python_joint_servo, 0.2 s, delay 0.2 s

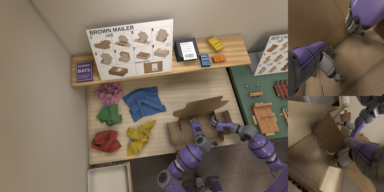R joints 45 33 -28 109 56 -52 -80, 533 -90 44, 71 6 -70, -9 100 0, 0, tips 14 39 124, 21 52 126, 4 53 124, -12 51 121. L joints 56 24 -48 113 9 -84 47, 491 51 17, 2 0 -100, -99 11 -2, 82, tips 14 2 124, 21 -94 125, 4 -96 125, -12 -95 122. Torso joints 388. Base. Camera 376 407 1216, 32 -3 -95, -13 -99 -1
right.servo_j([0.789, 0.577, -0.484, 1.906, 0.971, -0.903, -1.402])
right.gripper.move(0.000)
right.move_thumb(0.014, 0.039, 0.124)
right.move_index(0.021, 0.052, 0.126)
right.move_middle(0.004, 0.053, 0.124)
right.move_ring(-0.012, 0.051, 0.121)
left.servo_j([0.969, 0.426, -0.846, 1.974, 0.158, -1.467, 0.824])
left.gripper.move(0.082)
left.move_thumb(0.014, 0.002, 0.124)
left.move_index(0.021, -0.094, 0.125)
left.move_middle(0.004, -0.096, 0.125)
left.move_ring(-0.012, -0.095, 0.122)
torso.move(0.388)
base.move(0.000, 0.000, 0.000)

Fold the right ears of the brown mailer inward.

right.servo_j([0.822, 0.608, -0.514, 1.826, 1.140, -0.916, -1.558])
right.move_thumb(0.021, 0.051, 0.119)
right.move_index(0.021, 0.043, 0.122)
right.move_middle(0.004, 0.053, 0.125)
right.move_ring(-0.012, 0.050, 0.120)
left.servo_j([0.982, 0.431, -0.832, 2.072, 0.154, -1.550, 0.826])
left.gripper.move(0.078)
left.move_thumb(0.017, -0.003, 0.125)
left.move_index(0.021, -0.092, 0.126)
left.move_middle(0.003, -0.097, 0.126)
left.move_ring(-0.012, -0.094, 0.122)
